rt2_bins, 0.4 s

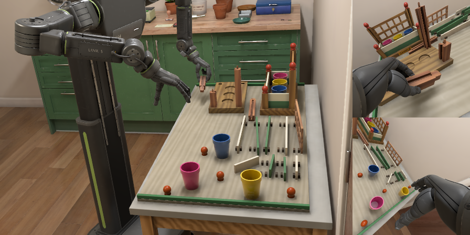R 481 -279 373, 0 0 -100, 77 64 0, 81, tips 13 -10 103, 18 89 104, 3 90 105, -11 90 102, -24 88 86. L 167 491 123, 8 -30 -95, -95 -31 2, 22, tips 14 -21 106, 17 -56 107, 2 -55 108, -8 -34 55, -18 -33 50. Base. Camera 1195 -1332 910, -50 75 -43, 85 51 -10

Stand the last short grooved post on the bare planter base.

0 128 128 128 128 128 128 0 128 128 128 128 128 128 128 128 128 128 128 128 128 128 128 131 156 144 183 149 129 231 128 128 128 128 128 128 128 128 128 128 128 128 128 128 128 128 128 128
